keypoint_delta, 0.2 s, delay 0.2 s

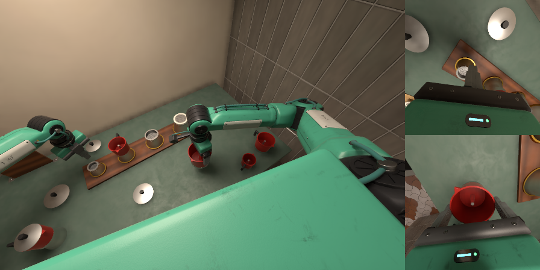R -11 574 313, 0 100 0, -47 0 88, 99. L -515 621 317, 2 100 0, 48 -1 88, 0. Base. Camera 719, 0 82 57, 100 0 0

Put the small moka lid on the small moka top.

R472459576543500567452499433 L450519583508499534486500467 B500500500
